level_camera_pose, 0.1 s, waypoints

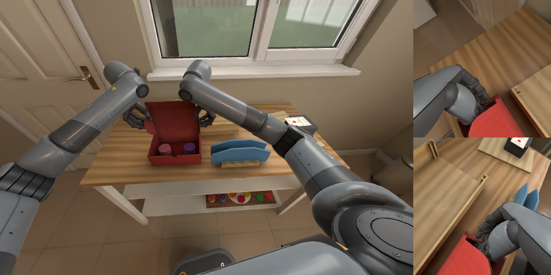R -32 382 497, -50 86 14, 87 48 13, 8, tips 16 34 123, 24 57 124, 6 59 125, -14 61 122. L -265 382 487, 47 86 20, 88 -48 -1, 10, tips 16 -33 124, 25 -58 125, 6 -60 125, -14 -62 122. Base. Camera 566, 0 71 70, 100 0 0
R492595374450586514587548513008t500500500i500500500m500500500r500500500 L434596372547586520588452499010t500500500i500500500m500500500r500500500 B500500500

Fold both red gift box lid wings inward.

R492596374450586513586549513000t502506499m500497499r500498499 L434596372547586519588452499007t500498500i500501499m500502499r500502500
